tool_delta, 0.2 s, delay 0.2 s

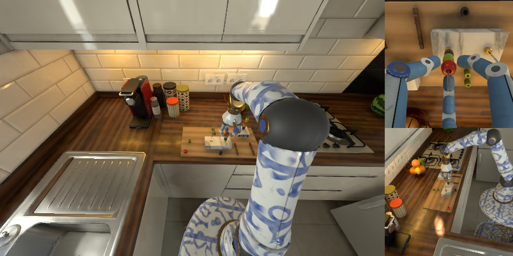R 190 519 462, 0 100 0, -86 0 52, 29, tips 0 -23 147, 20 11 147, -19 11 147. Base. Camera 1547, 0 72 69, 100 0 0

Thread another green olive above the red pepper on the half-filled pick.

R499502457500500500498t500501500i499499500m500500500 B500500500
